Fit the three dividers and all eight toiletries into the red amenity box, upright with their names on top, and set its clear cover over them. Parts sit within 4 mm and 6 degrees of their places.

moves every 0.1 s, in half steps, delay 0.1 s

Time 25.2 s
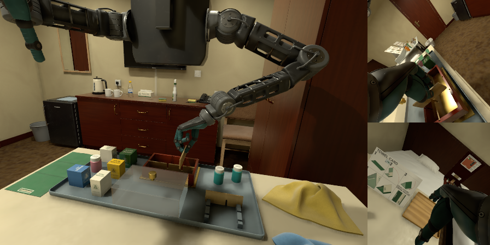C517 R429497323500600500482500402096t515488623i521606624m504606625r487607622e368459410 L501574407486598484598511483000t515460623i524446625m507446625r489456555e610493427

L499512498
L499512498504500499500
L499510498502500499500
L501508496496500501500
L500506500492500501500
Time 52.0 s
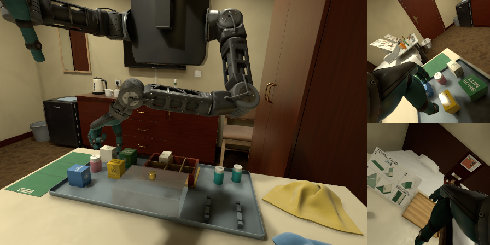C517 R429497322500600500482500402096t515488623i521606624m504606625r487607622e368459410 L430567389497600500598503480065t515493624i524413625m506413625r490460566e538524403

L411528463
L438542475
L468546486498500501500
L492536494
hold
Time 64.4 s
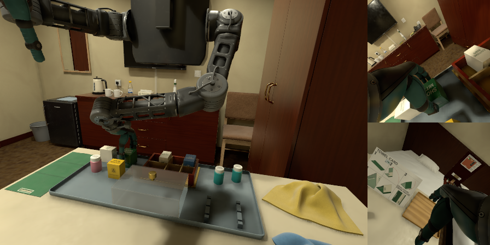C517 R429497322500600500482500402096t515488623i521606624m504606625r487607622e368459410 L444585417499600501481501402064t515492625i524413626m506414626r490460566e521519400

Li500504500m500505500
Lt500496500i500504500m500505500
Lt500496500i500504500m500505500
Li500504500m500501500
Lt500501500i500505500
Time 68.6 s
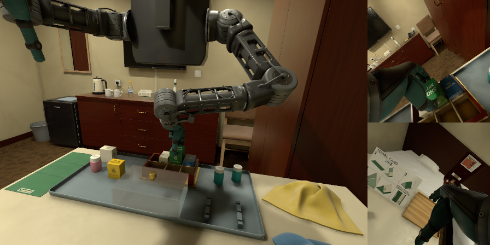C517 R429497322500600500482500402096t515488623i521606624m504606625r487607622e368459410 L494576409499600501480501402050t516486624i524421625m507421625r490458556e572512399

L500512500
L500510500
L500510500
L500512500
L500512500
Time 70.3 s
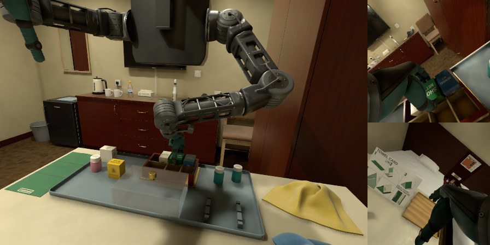C517 R429497322500600500482500402096t515488623i521606624m504606625r487607622e368459410 L495583409499600501480501402051t515486624i524421625m506421625r490457556e570515400

hold
Lt500485498i499507499m499509498r500499500
Lt500494500i500503500m500504500
Lt500501500i500499500m500499500r500501500
Lt500503500i500497500m500497500r500501500
Lt500503500i500496500m500496500
hold
Lt500502500i500499500r500500501
Lt500501500r500501505
L500498500r500502507
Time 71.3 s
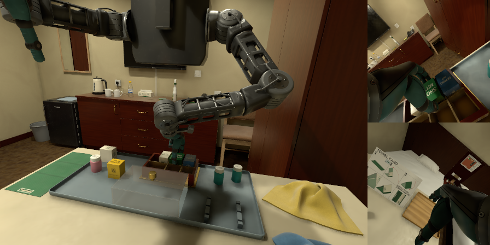C517 R429497322500600500482500402096t515488623i521606624m504606625r487607622e368459410 L495583409499600501480501402059t515490624i524416625m506417625r490458556e570515400

L500480500r500502506
L500456500r500501505
L490440497500490500500
L479436495502476499500
L467450490502466499500r500500501
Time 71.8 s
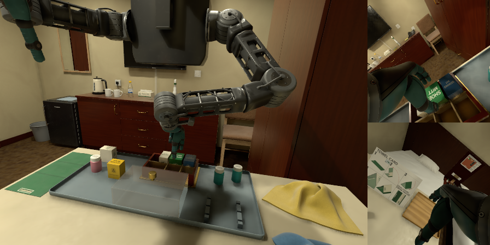C517 R429497322500600500482500402096t515488623i521606624m504606625r487607622e368459410 L493574409499600501485501401059t515491624i524417625m506416625r490460565e572512399

L456468488500462500500
L449482488500460500500
L449492488500460500500
L454498488500460500500
L456500488500460500500
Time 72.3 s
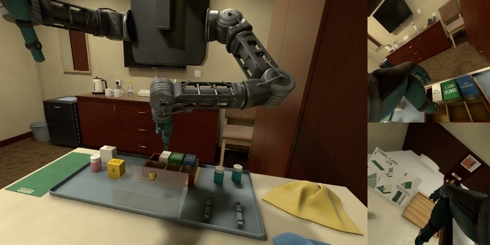C517 R429497322500600500482500402096t515488623i521606624m504606625r487607622e368459410 L481567406499600501520501402059t515491624i524417625m506416625r490460566e569514399

L456500490500462500500
L456500488500462500500
L456500490501460502500
L458500489499460503500
L458500489498460501500
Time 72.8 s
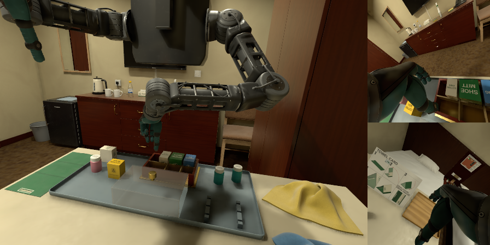C517 R429497322500600500482500402096t515488623i521606624m504606625r487607622e368459410 L470567403498600501553502415059t515491624i524417625m506416625r490460566e566517401

L456500490500462500500
L456500490500462500500
L456500490500460500500
L456500488498460501500
L454502488498460501500
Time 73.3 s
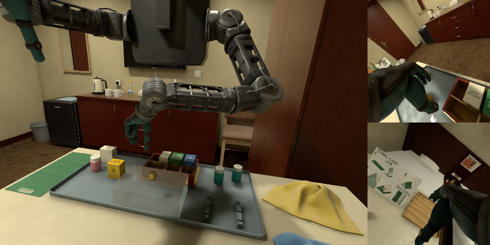C517 R429497322500600500482500402096t515488623i521606624m504606625r487607622e368459410 L458567400498600501580502440059t515491624i524417625m506416625r490460566e562521403

L452502489500460500500
L449506488500460500500
L447516487498462501500
L445528487498462501500
L458538489500472500500
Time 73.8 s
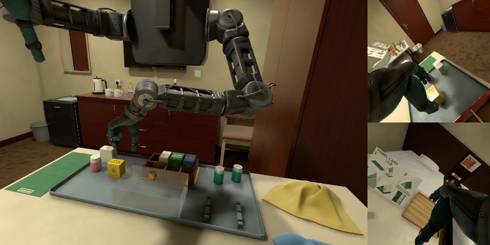C517 R429497322500600500482500402096t515488623i521606624m504606625r487607622e368459410 L445570396498600500596502472059t515491624i524417625m506416625r490460566e554526407

L475544494501486502500
L490532497
L498514501498500501500
hold
hold
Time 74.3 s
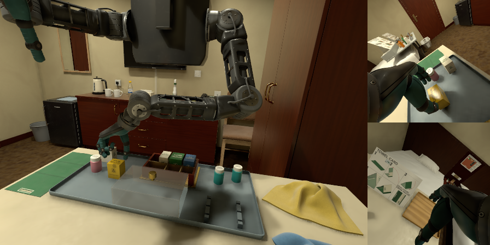C517 R429497322500600500482500402096t515488623i521606624m504606625r487607622e368459410 L440577395498600500598502481059t515491624i524417625m506416625r490460566e551528409

L500516500t500499500
L498532501
L499538503
L500532500
L502520499
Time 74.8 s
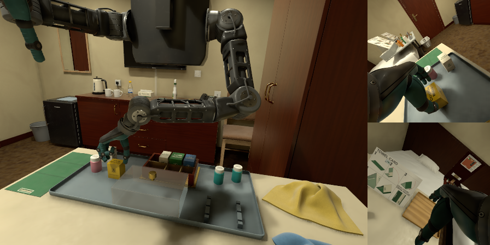C517 R429497323500600500482500402096t515488623i521606624m504606625r487607622e368459410 L440583396498600500598502481059t515490624i524417625m506416625r490460566e551529411

L500506500
hold
Lt500495500i500505500m500505500
hold
Li500505500m500505500
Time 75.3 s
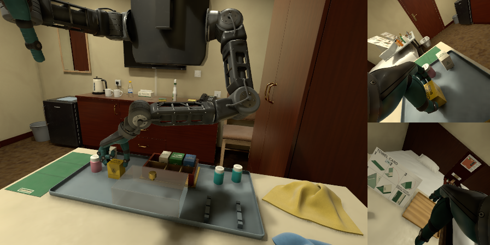C517 R429497322500600500482500402096t515488623i521606624m504606625r487607622e368459410 L440584395498600500598502481052t515487624i524420625m506420626r490460566e550529411

Lt500496500i500505500m500505500
Lt500496500i500505500m500505500
Lt500501500i500505500m500505500
Lt500496499i500501500m500502499
Lt500489498i499503499m500504498r500499498
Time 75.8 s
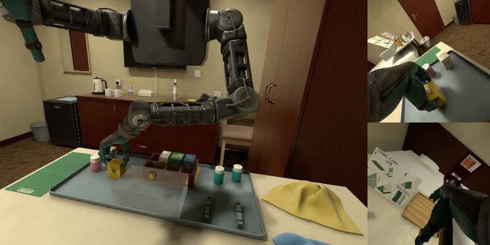C517 R429497322500600500482500402096t515488623i521606624m504606625r487607622e368459410 L440584395497600499598502481047t515486625i524425625m506425626r490460566e550529411

Lt501481497i499505499m500505498r500500497
Lt501482497i499507499m500507498
L500496500t501482497i499509499m500509498r500500497
L500478500r500500497
L499456498
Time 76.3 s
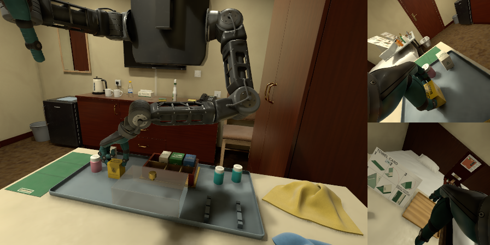C517 R429497323500600500482500402096t515488623i521606624m504606625r487607622e368459410 L440583396498600500598502481044t515483624i523425625m507425625r490460561e551529410

L504432499r500500497
L515420499
L538428500
L563448499r500499498
L585470500
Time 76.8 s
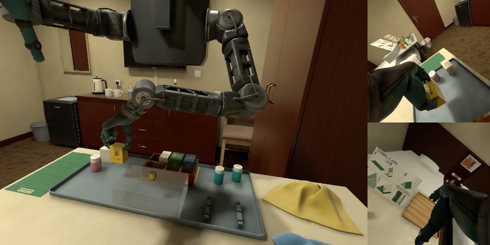C517 R429497322500600500482500402096t515488623i521606624m504606625r487607622e368459410 L447566395497600499598502481044t515483624i523425625m507425625r490460558e559525407

L598488502
L602496501m499509498r500499499
L602500501
L602502501
L602504501i500509499r500499499
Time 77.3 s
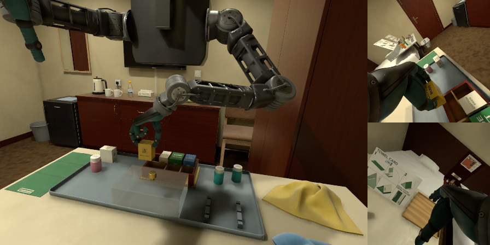C517 R429497322500600500482500402096t515488623i521606624m504606625r487607622e368459410 L473564396497600499598503481044t515483624i523425625m506425625r490458556e584517414

L596512501
L585522500
L558532501
L530536500
L509524501
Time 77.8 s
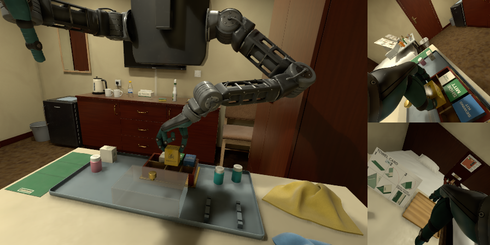C517 R429497323500600500482500402096t515488623i521606624m504606625r487607622e368459410 L492570396497600499598502481044t515483624i524425626m506425625r490457555e598507421

hold
hold
hold
L499500498
L499502498504500501500
L499504498506502500500
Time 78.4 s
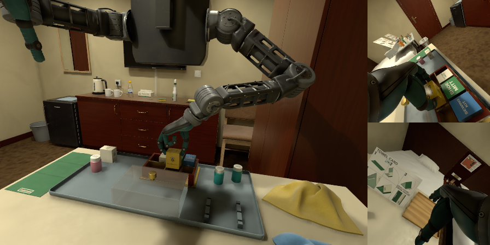C517 R429497322500600500482500402096t515488623i521606624m504606625r487607622e368459410 L492571396498600500598502481044t515483624i524425626m506425625r490457555e598508421

L500506500504502501500
L500508500
L501512502
L500512500
L500512500
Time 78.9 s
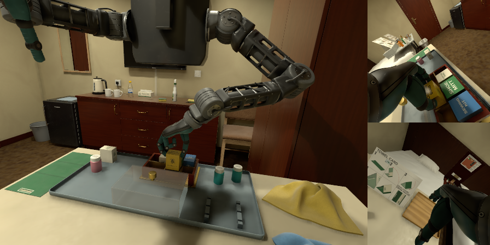C517 R429497322500600500482500402096t515488623i521606624m504606625r487607622e368459410 L492573396497600503598503480044t515483624i524425626m506425625r490457555e597508421

L500512500
L500512500
L500510500
L500510500
L500512500
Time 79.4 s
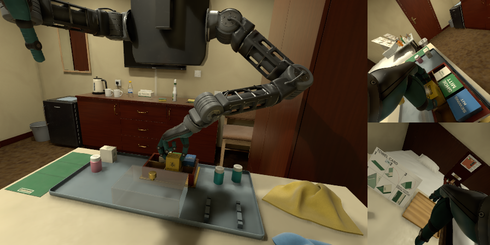C517 R429497322500600500482500402096t515488623i521606624m504606625r487607622e368459410 L492576396497600503598503480044t515483624i524425626m506425625r490457555e597509421

L500512500
L500512500
L500512500
L500512500
L500510500
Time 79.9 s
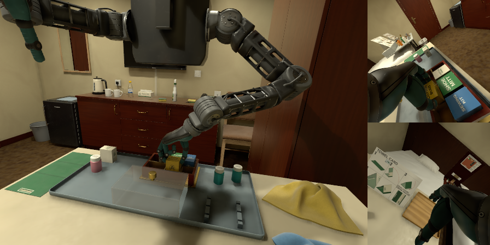C517 R429497322500600500482500402096t515488623i521606624m504606625r487607622e368459410 L492579396497600502598503480044t515483624i524425626m506425625r490457555e596510421

L500510500
L498512501
L499512503
L501512502
L502510499
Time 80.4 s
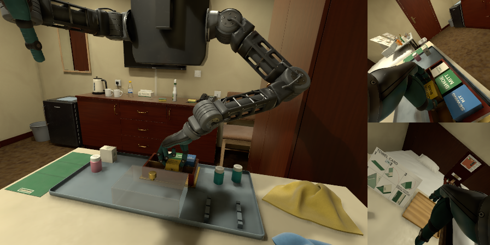C517 R429497322500600500482500402096t515488623i521606624m504606625r487607622e368459410 L492583396497600503598503480044t515483624i524425626m506425625r490457555e595512422

L499506498
hold
L500504500
hold
L500500500
hold
hold
hold
L500500500
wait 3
Lt501483497m500507498
Lt500492499i499504499m500504499
Lt500501500i500499500m500499500
Lt500502500i500498500m500498500
Lt500504500i500496500m500496500
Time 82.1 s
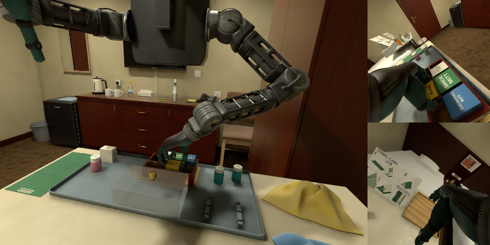C517 R429497322500600500482500402096t515488623i521606624m504606625r487607622e368459410 L492583396497600502598503480047t515485624i524423626m506423625r490457555e595512422

Li500497500
hold
Lt500499500i500498500m500499500r500502505
Lt500499500m500499500r500503506
L500484500t500506500i500493500m500493500r500503507
L500462500r500500506
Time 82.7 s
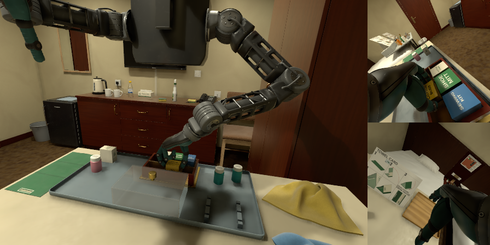C517 R429497322500600500482500402096t515488623i521606624m504606625r487607622e368459410 L492583396497600503598503480053t515487624i524419626m506420625r490460560e595511422

L492442501
L477434508t500502500r500499503
L449442518
L419462530
L397482540
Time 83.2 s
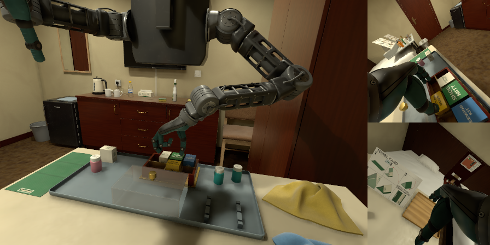C517 R430497322500600500482500402096t515488623i521606624m504606625r487607622e368459410 L485569398497600502598503480065t515493624i524414626m506414625r490459566e591513418

L391494540498498501500
L391498540
L392498542497500499500
L392500542
L392500542498500501500
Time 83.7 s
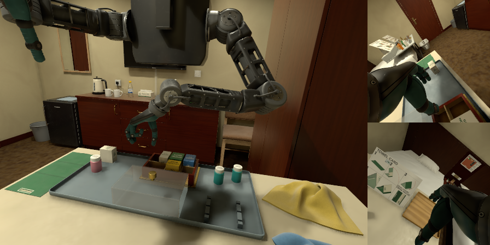C517 R429497322500600500482500402096t515488623i521606624m504606625r487607622e368459410 L456567409498600501598502481065t515493624i524414626m506413625r490459566e566527415

L392500542
L392500542498500501500
L397510540
L407524536
L433538527
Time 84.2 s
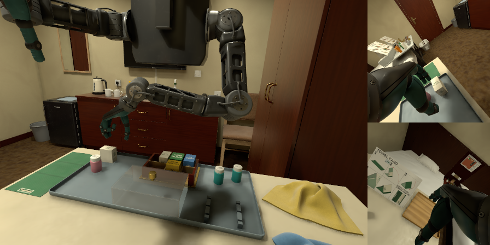C517 R429497322500600500482500402096t515488623i521606624m504606625r487607622e368459410 L428569420498600500598502481065t515493624i524414626m506413625r490459566e539533417

L461546516
L487538505
L498520501
L500504500
hold
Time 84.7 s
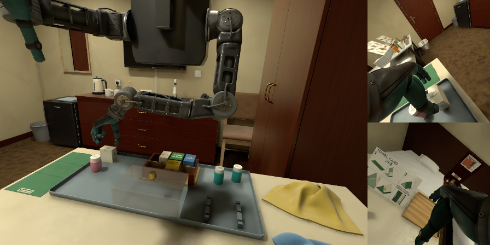C517 R429497322500600500482500402096t515488623i521606624m504606625r487607622e368459410 L421577423498600500598502481065t515493624i524414626m506413625r490459566e535534419

hold
L500510500
L500524500498500501500
L500534500
L500534500
L500524500
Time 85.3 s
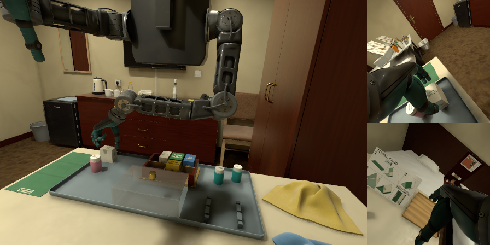C517 R429497323500600500482500402096t515488623i521606624m504606625r487607622e368459410 L421582423498600499598502481065t515493624i524414626m506413625r490459566e535535421

hold
hold
L500500500t500498500i500501500m500501500
Lt500494500i500505500m500505500
hold
Lt500494500i500505500m500505500
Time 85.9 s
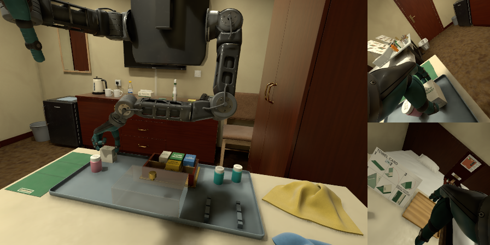C517 R429497322500600500482500402096t515488623i521606624m504606625r487607622e368459410 L421584423497600499598502481059t515490624i524416626m506416625r490459566e535535421

Lt500495500i500505500m500505500
Lt500501500i500505500m500505500
Lt500497500i500501500m500501500
Lt501489499i500503499m500503499r500500498
Lt501481498i499505499m500505498r500500497
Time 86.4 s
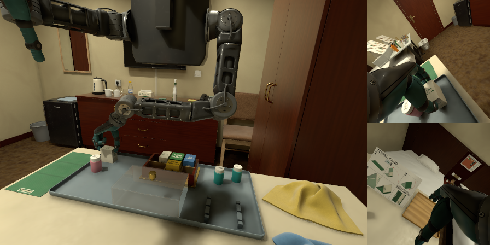C517 R429497322500600500482500402096t515488623i521606624m504606625r487607622e368459410 L421584423497600499598502481054t515489624i524420626m506420625r490459566e535535421

L500484500t501482498i499507499m500507498
L500460500t501482497i499510499m500510498r500500497
L504442499500506500500r500500497
L511434496500518500500
L523440494500528500500r500500497
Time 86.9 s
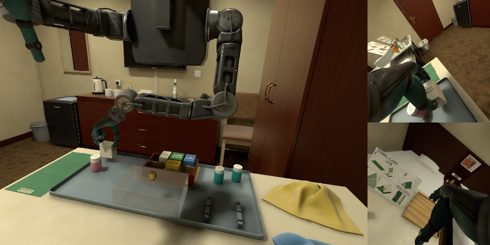C517 R429497323500600500482500402096t515488623i521606624m504606625r487607622e368459410 L422576423497600500597503477050t515485624i524420625m506420625r490459561e535533417

L535456492500534500500
L542472494502538499500
L544484493502540499500r500499497
L544492491502540499500
L544496491499538498500
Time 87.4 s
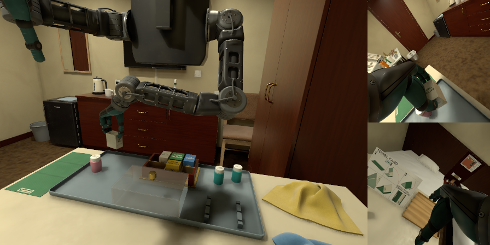C517 R429497322500600500482500402096t515488623i521606624m504606625r487607622e368459410 L431567421497600500585503447050t515485624i524420625m506421625r490459557e541528407

L542498492499538498500r500499499
L542500492502540499500
L540500493502540499500
L540500493502538499500
L540500493499538498500
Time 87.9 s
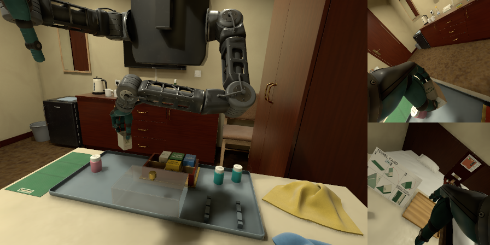C517 R429497322500600500482500402096t515488623i521606624m504606625r487607622e368459410 L442566419498600501561502421050t515485624i524420625m506421625r490458556e544523402

L540500493499538498500
L540500493500538500500
L542500492502538499500
L542500492499538498500
L542500492499538498500
